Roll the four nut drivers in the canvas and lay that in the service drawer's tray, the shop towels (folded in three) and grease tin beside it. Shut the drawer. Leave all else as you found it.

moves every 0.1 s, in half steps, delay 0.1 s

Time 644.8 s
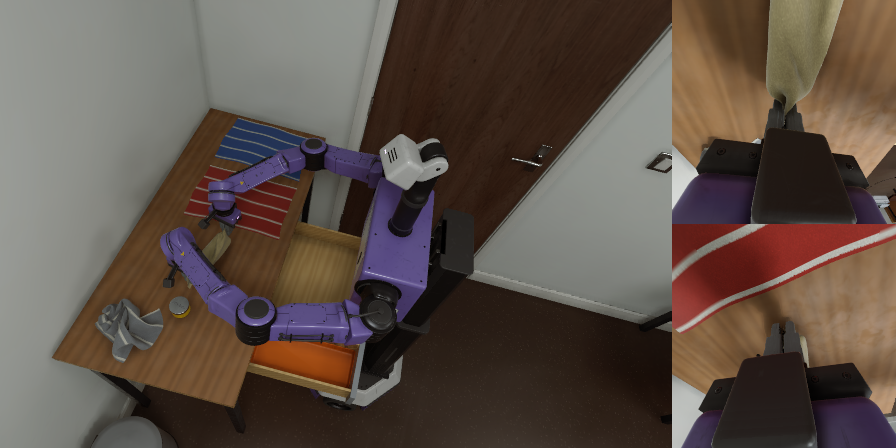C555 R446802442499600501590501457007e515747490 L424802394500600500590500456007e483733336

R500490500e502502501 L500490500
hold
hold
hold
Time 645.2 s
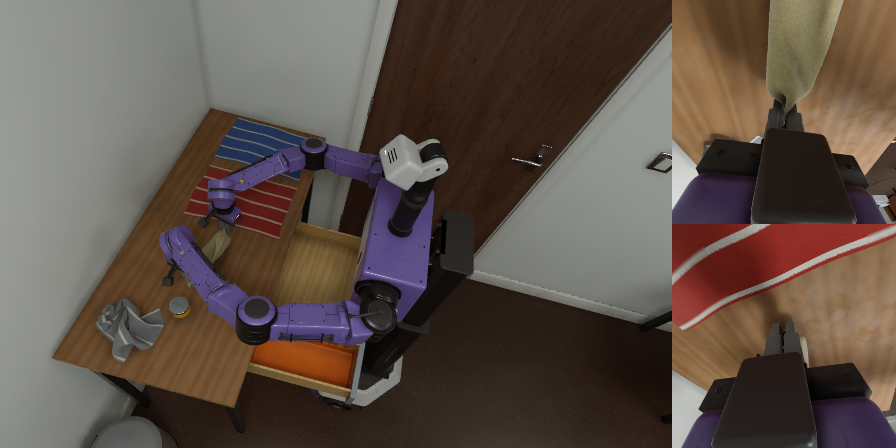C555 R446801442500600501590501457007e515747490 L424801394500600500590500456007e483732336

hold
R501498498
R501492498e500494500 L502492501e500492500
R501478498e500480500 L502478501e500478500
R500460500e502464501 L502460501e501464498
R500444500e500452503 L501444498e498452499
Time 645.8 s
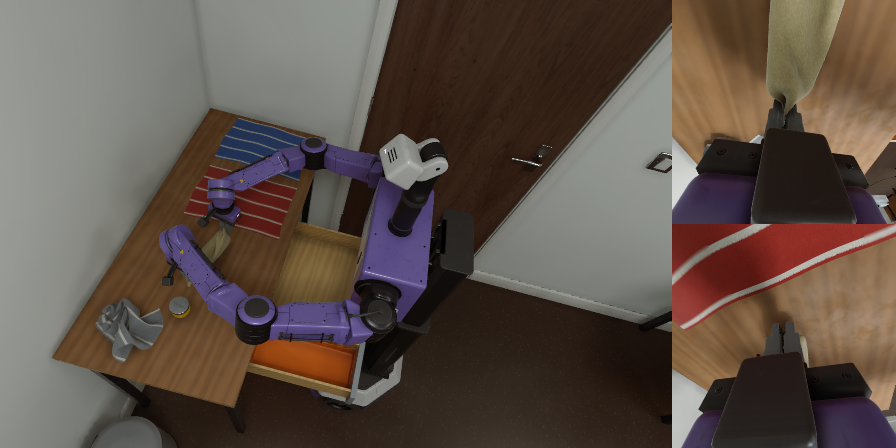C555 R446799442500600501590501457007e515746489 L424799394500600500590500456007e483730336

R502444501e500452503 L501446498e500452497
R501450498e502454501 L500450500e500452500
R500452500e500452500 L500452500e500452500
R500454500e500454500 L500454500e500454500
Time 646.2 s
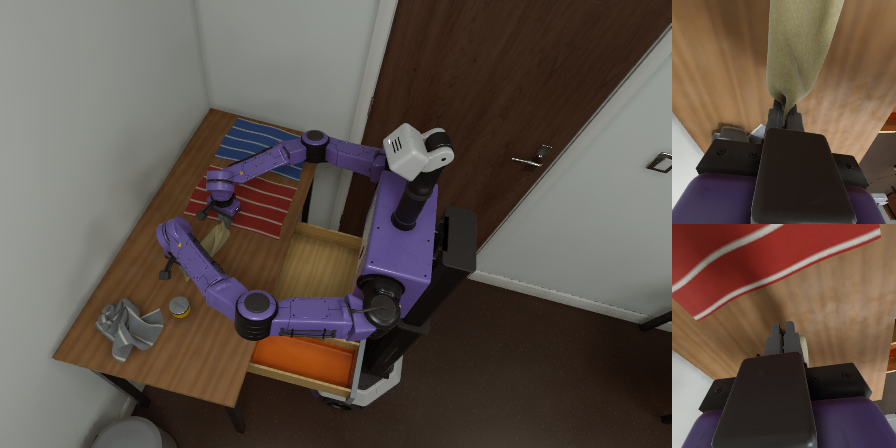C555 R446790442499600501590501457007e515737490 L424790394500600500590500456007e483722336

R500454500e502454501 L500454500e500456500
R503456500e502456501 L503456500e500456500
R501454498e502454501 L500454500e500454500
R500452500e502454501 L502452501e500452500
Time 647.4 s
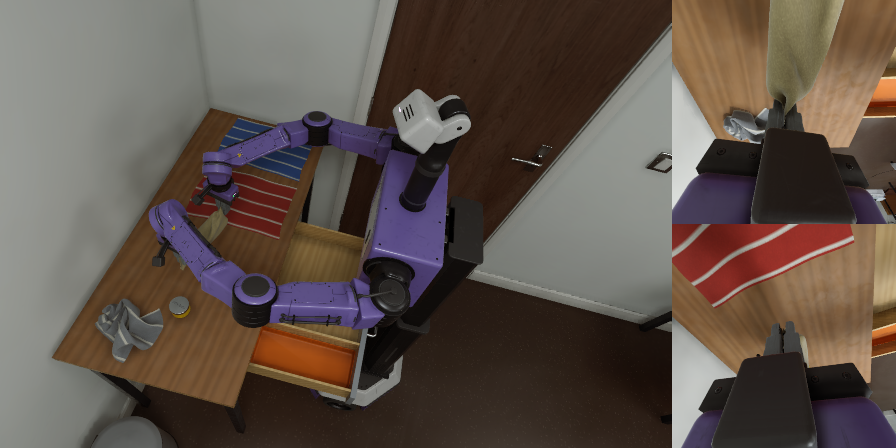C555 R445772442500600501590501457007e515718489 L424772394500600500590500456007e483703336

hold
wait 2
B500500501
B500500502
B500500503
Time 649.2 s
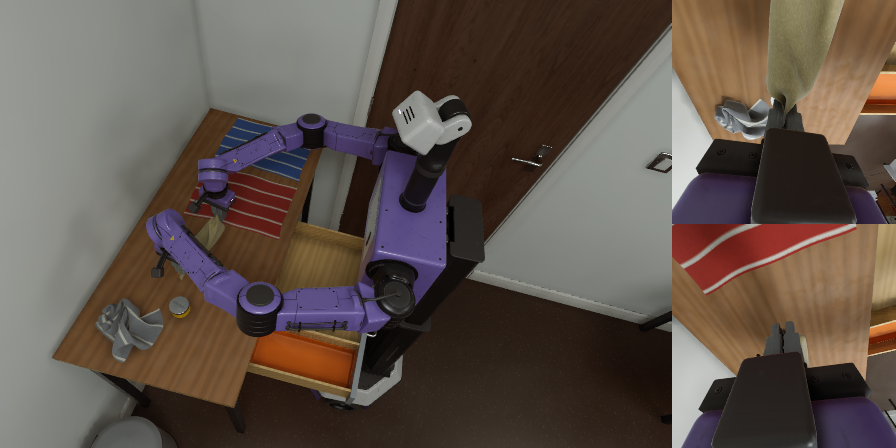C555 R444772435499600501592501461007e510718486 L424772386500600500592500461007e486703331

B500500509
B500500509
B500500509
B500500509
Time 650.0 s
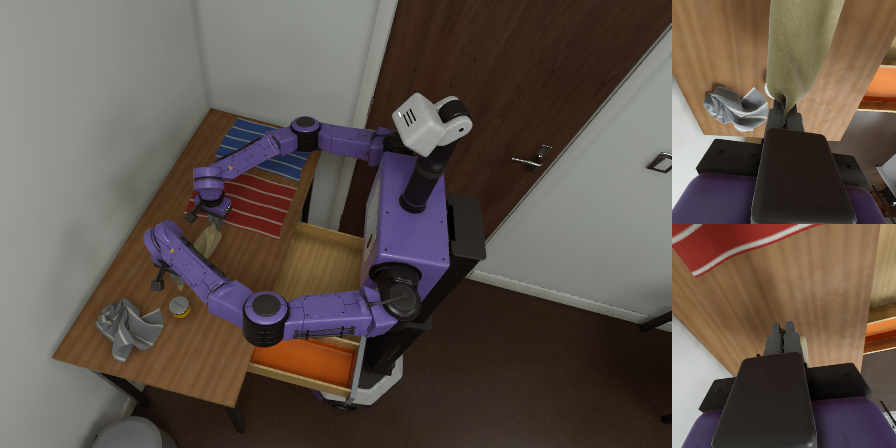C555 R442772427499600500594501466007e506718482 L425772378500600500594500466007e490703326

B500500509
B500500508
B500500508
B500500507
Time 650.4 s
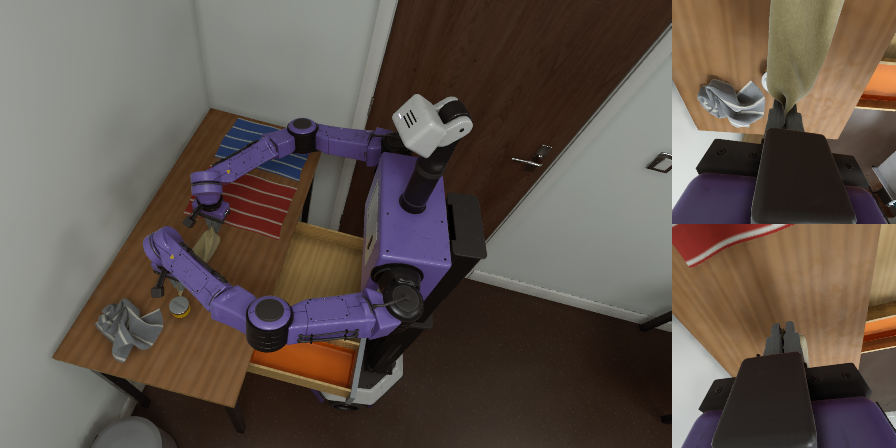C555 R441772423499600500595501469007e504718480 L426772374500600500595500468007e492703323

B500500507
B500500507
B500500507
B500500506
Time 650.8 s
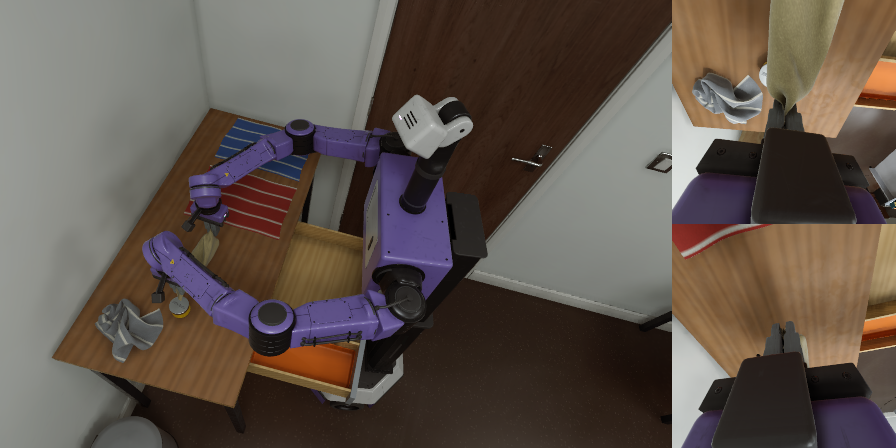C555 R441772420499600500596501471007e502718478 L426772370500600500595500470007e493703322

B500500505
B500500504
B500500504
hold
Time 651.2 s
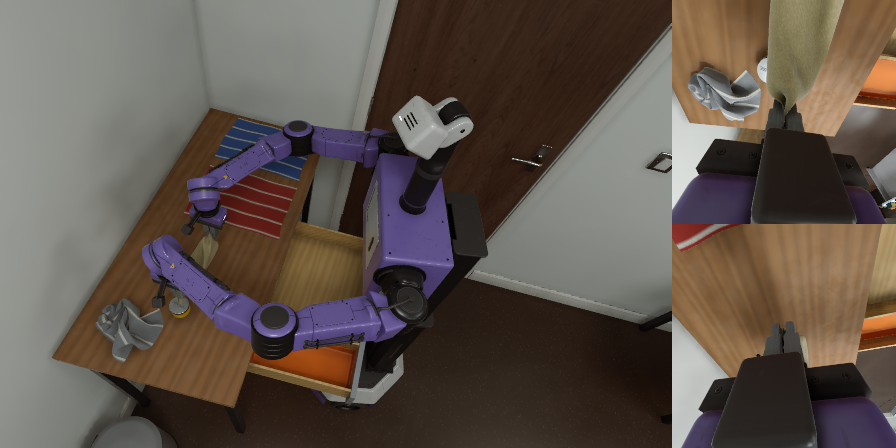C555 R440772418499600500596501472007e501718477 L427772368500600500596500472007e494703320

B500500502
B500500502
hold
hold
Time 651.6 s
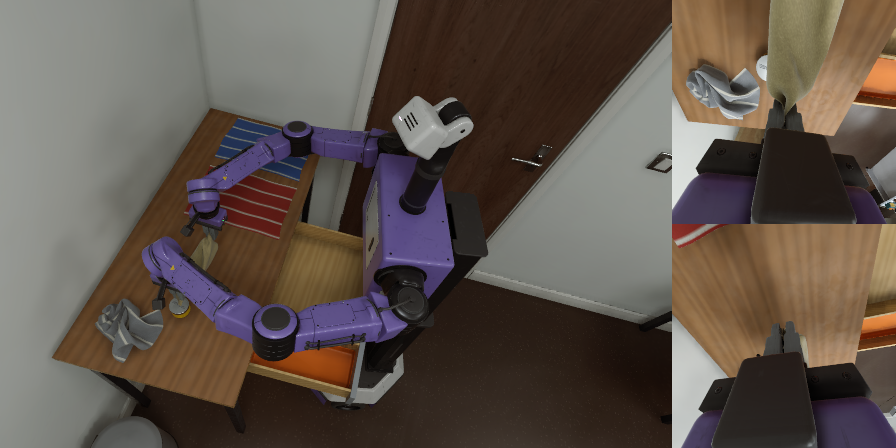C555 R440772417499600500596501473007e500718476 L427772367500600500596500472007e495703319

hold
B500500501
hold
B500500503
B500500503
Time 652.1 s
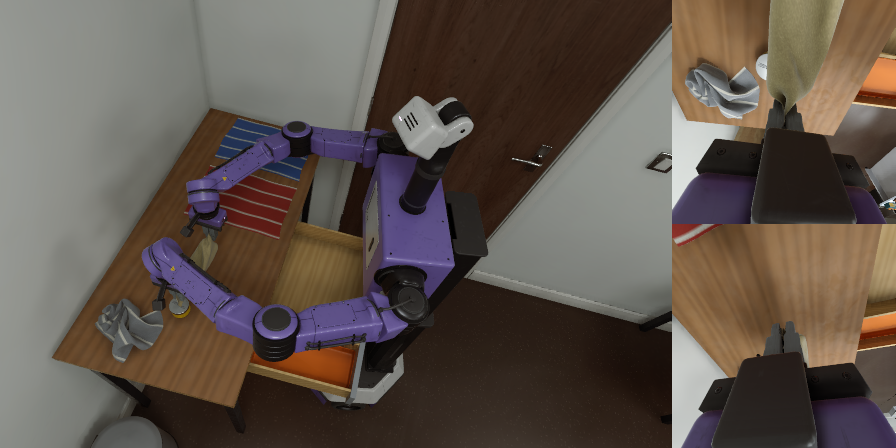C555 R440772417499600500596501473007e500718476 L427772366500600500596500473007e495703319

B500500504
B500500504
B500500506
B500500506
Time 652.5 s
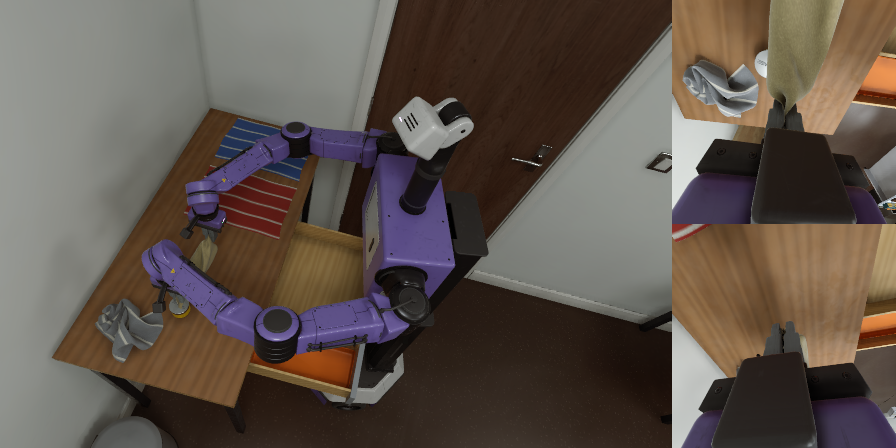C555 R440772415499600500597501474007e499718475 L427772365500600500596500474007e496703318

B500500506
B500500506
B500500507
B500500508
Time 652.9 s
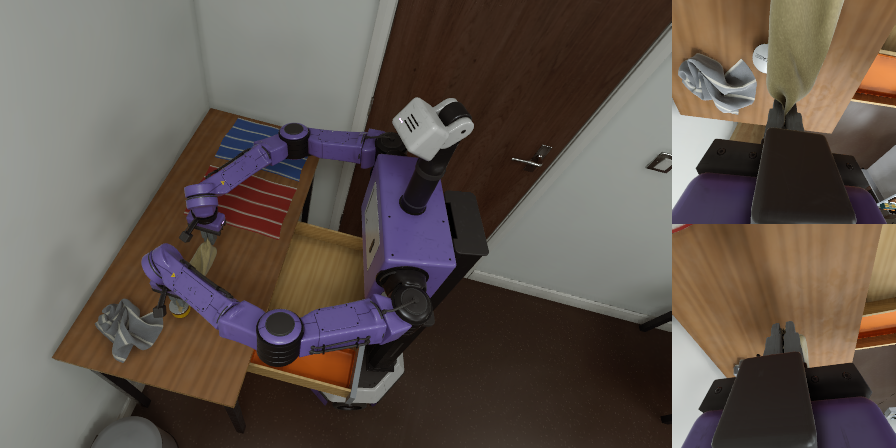C555 R440772412499600500597501476007e498718473 L428772362500600500597500475007e498703317

B500500508
B500500509
B500500509
B500500509
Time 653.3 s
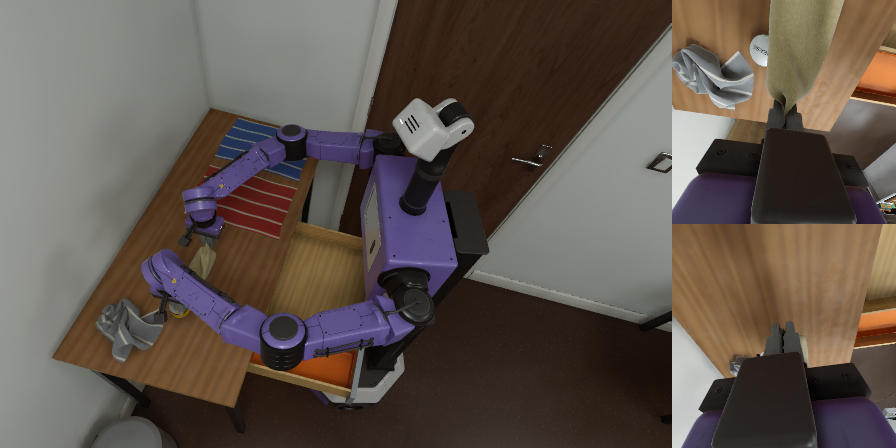C555 R439772409499600500598501478007e496718471 L429772358500600500597500478007e500703315

B500500509
B500500509
B500500509
B500500509
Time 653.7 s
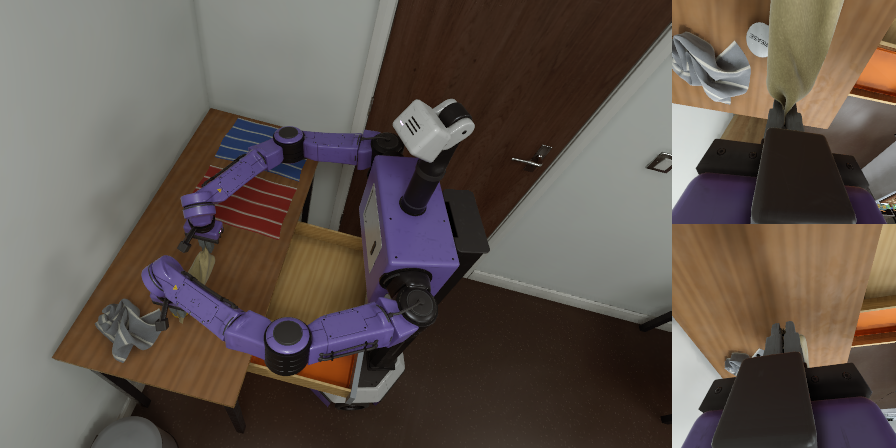C555 R439772405499600500598501481007e494718469 L430772354500600500598500480007e502703312

B500500509
B500500509
B500500509
B500500509
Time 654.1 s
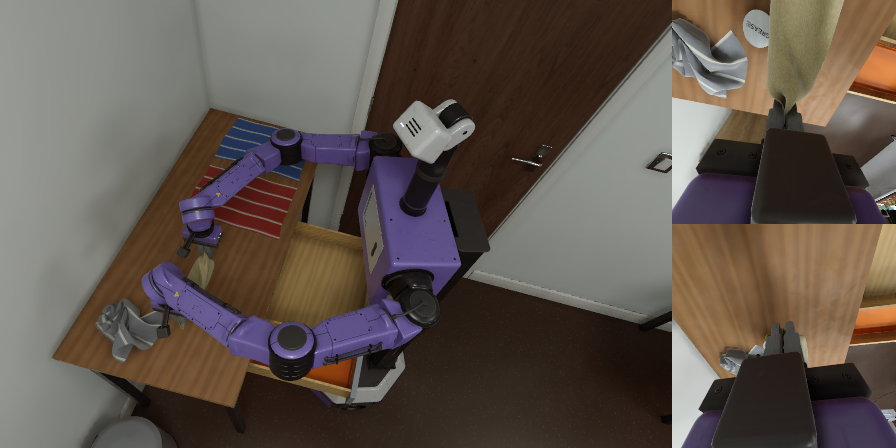C555 R439772401499600500599501483007e492718466 L431772350500600500599500483007e504703310

B500500508
B500500508
B500500508
B500500508
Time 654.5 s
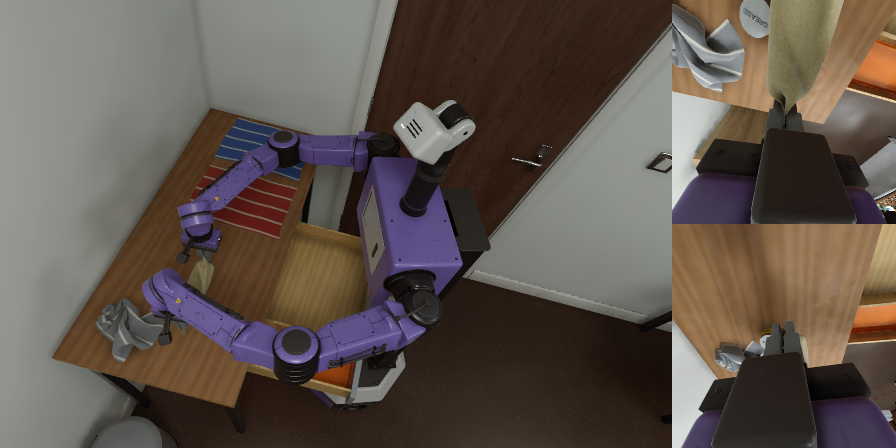C555 R439772398499600500599501486007e491718464 L433772346500600500599500485007e506703308

B500500507
B500500506
B500500506
R502498501 B500500505
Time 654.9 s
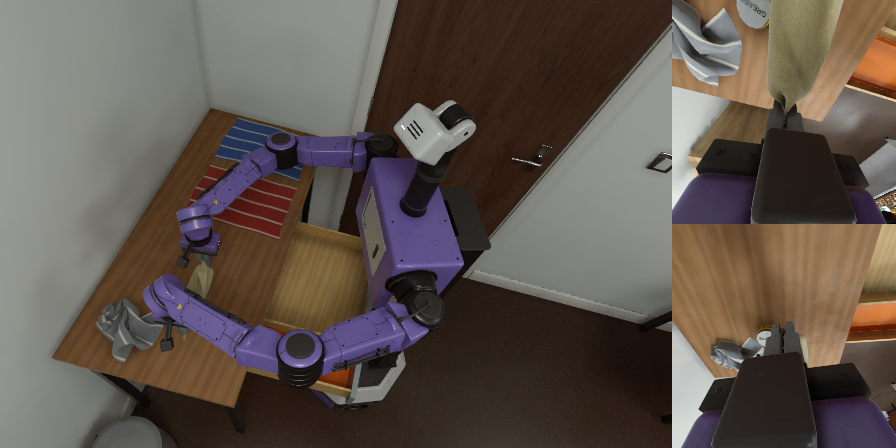C555 R439772394499600500599501488007e489718462 L434772343500600500599500487007e508703306

B500500505
B500500504
B500500504
B500500503
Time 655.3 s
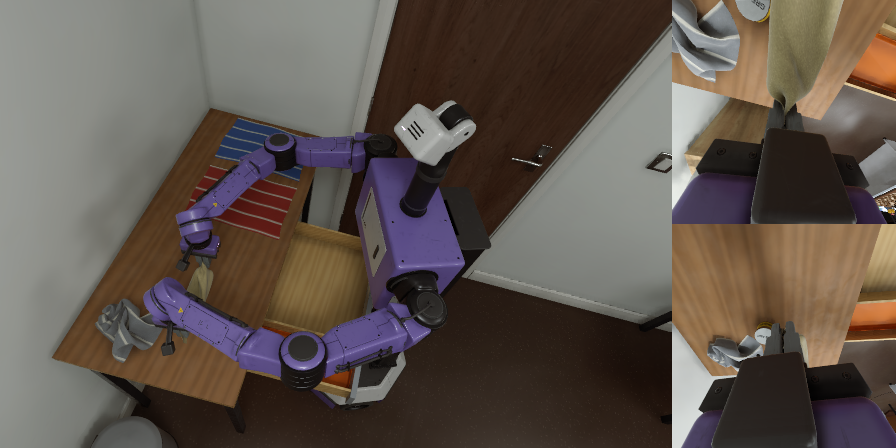C555 R439772392499600500599501489007e488718461 L434772340500600500599500489007e510703305

hold
B500500501
hold
hold
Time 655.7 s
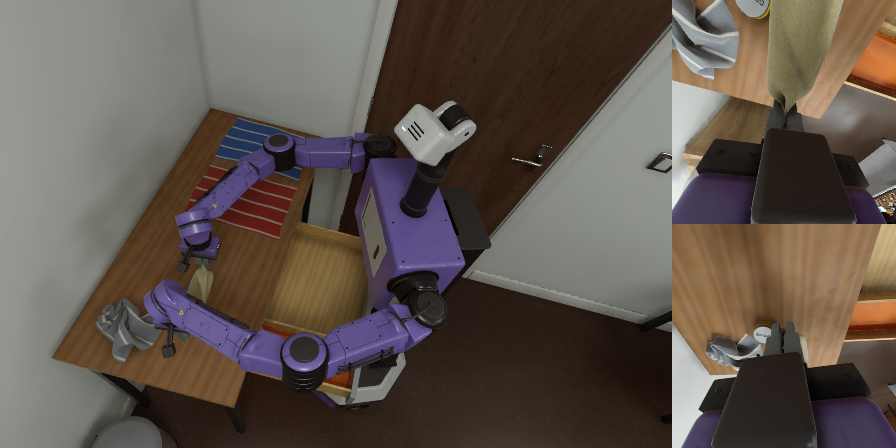C555 R439772391499600500600501490007e488718460 L435772339500600500599500490007e510703305

B500500501
hold
B500500502
B500500503
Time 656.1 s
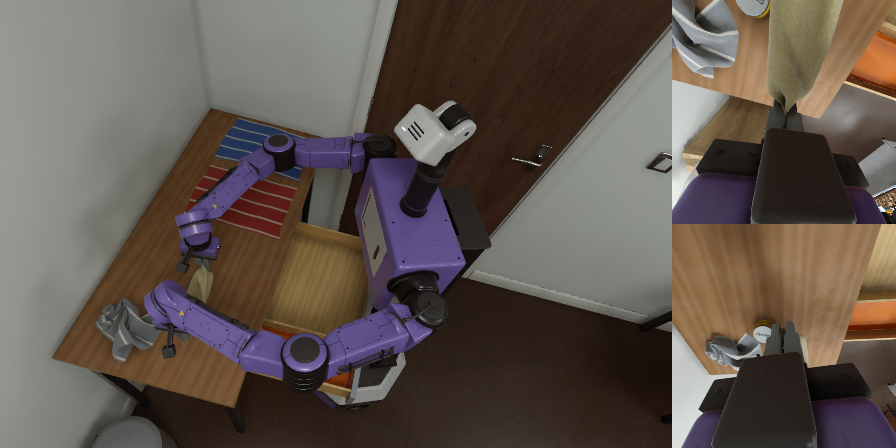C555 R439772391499600500600501490007e488718460 L435772339500600500599500490007e510703305

B500500504
B500500504
B500500505
B500500505
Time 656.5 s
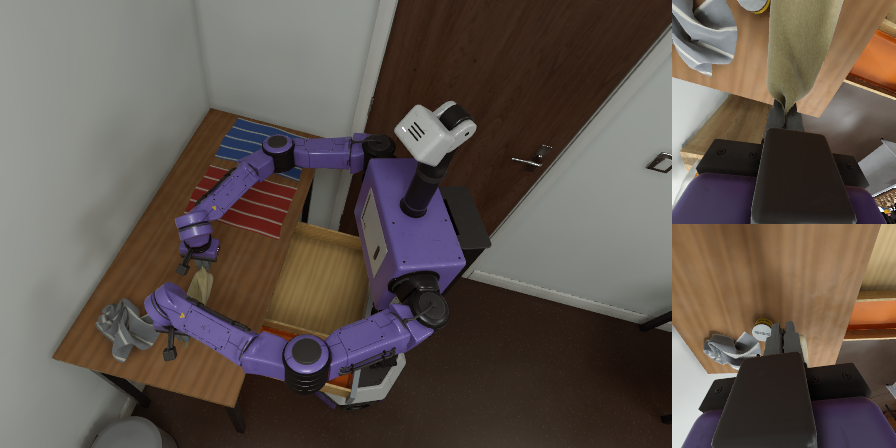C555 R439772389499600500600501491007e487718459 L436772337500600500600500491007e511703304

B500500506
B500500506
B500500507
B500500507
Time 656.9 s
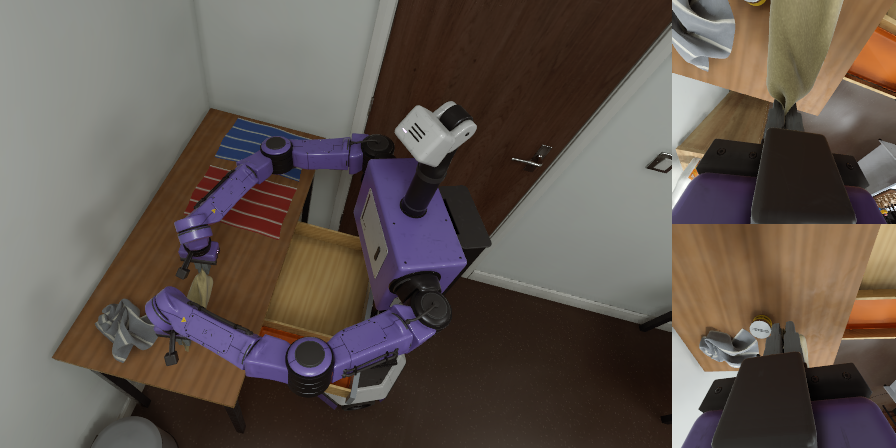C555 R440772387499600500600501493007e486718457 L437772335500600500600500493007e513703303

B500500508
B500500508
B500500509
B500500509
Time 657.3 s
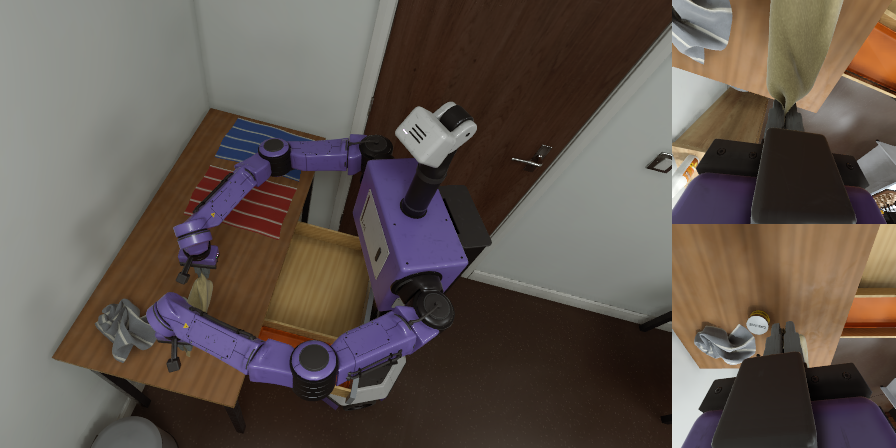C555 R440772384499600500600501495007e485718455 L438772331500600500600500495007e515703301

B500500509
B500500509
B500500509
B500500509
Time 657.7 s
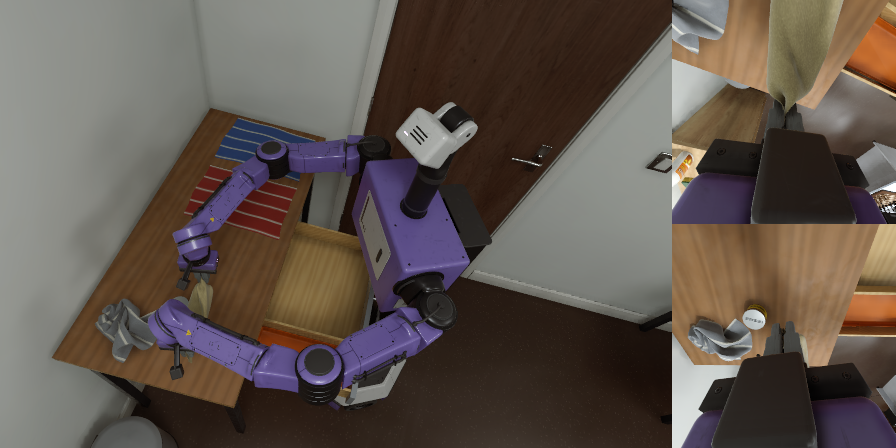C555 R440772380499600500600501498007e484718452 L440772327500600500600500498007e518703299

B500500509
B500500509
B500500509
B500500509
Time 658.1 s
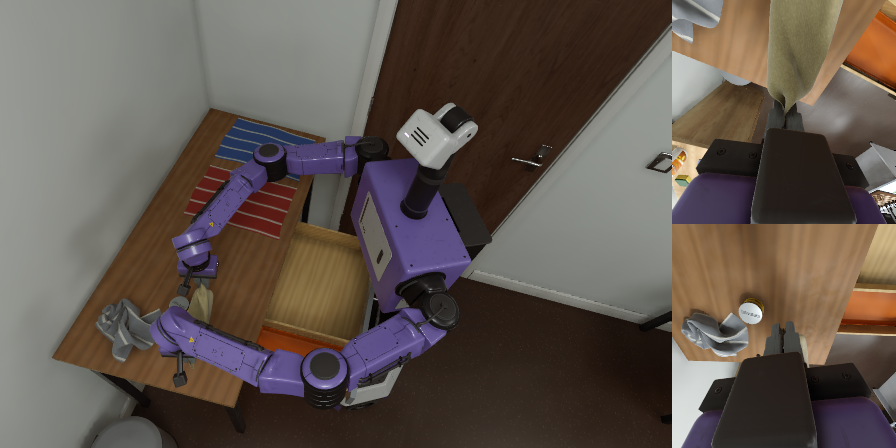C555 R441772376499600500600501501007e482718449 L442772324500600500600500500007e520703298

B500500509
B500500508
B500500508
R500500500498500499500 B500500508
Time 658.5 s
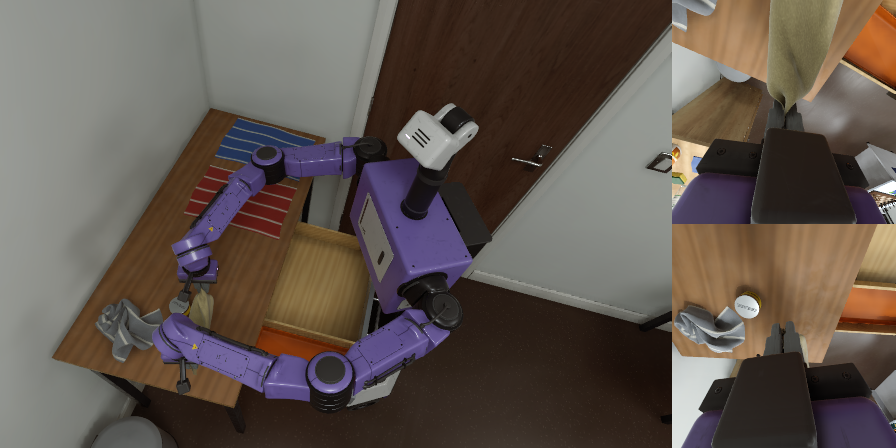C555 R441772372499600500600501503007e481718447 L444772320500600500600500503007e523703296

B500500508
B500500507
B500500506
B500500505
